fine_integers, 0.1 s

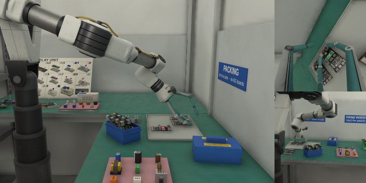R 754 -14 828, 71 -1 -70, -70 0 -71, 54, tips 0 -33 199, 29 16 200, -29 16 200. Camera 522 -1037 1162, -1 98 -20, 100 1 0
75376,-1412,82775,-17518,17568,-7431,5398,0,-3311,19939,2917,1631,19981,-2939,1635,19966

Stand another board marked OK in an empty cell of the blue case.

75365,-1399,82755,-17518,17576,-7414,5156,0,-3233,19936,2682,1590,19978,-2799,1629,19958
